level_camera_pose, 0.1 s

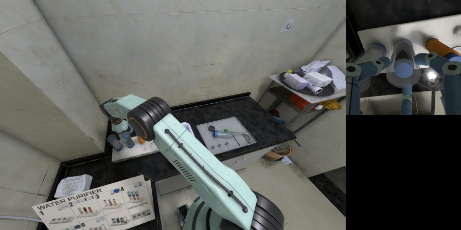R -314 653 413, 0 100 0, 92 0 -39, 52, tips 0 -34 146, 32 11 146, -25 23 146. Base. Head -16 48. Camera 827, 0 74 67, 100 0 0
R422663353500600500592500461052t500500500i500500500m500500500 B500500500 E500500

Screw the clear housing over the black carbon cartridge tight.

R422663353500600500592500460059t500495500i504503500m496502500
